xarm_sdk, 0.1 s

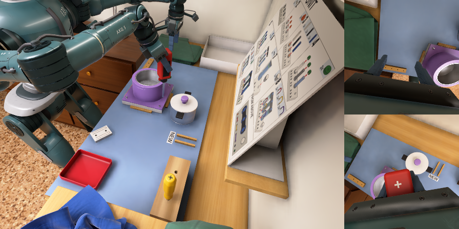R 480 96 235, 38 33 -86, 65 -76 0, 42. L 435 369 180, -1 0 -100, 0 -100 0, 76. Base. Camera 661 -544 654, -15 68 -71, 96 28 7
right.set_servo_cartesian([480.2, 96.0, 234.9, -179.8, -30.3, 40.5])
right.set_gripper_position(323)
left.set_servo_cartesian([435.4, 369.0, 180.1, -180.0, 0.4, -0.2])
left.set_gripper_position(584)
base.move(0.0, 0.0, 0.0)

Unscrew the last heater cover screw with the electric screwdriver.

right.set_servo_cartesian([475.0, 78.3, 223.9, -179.8, -30.3, 36.5])
right.set_gripper_position(248)
left.set_servo_cartesian([435.4, 368.7, 180.0, -179.9, 0.3, -0.2])
base.move(0.0, 0.1, 0.0)
